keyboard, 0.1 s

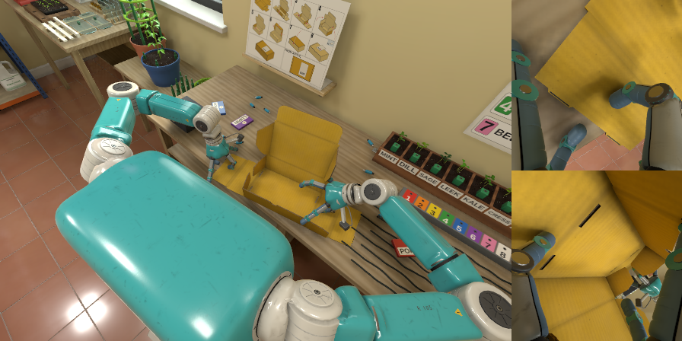R 196 675 419, -61 71 36, -62 -71 35, 103, tips 0 -64 122, 100 0 105, 0 53 123, -93 0 110. L -100 731 583, 18 98 -10, 86 -21 -47, 38, tips 0 26 111, 92 0 112, 0 -25 108, -94 0 111. Base. Camera 733, 2 79 61, 100 -3 0

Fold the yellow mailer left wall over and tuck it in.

R> z20 L> z2 middle 0 0 1
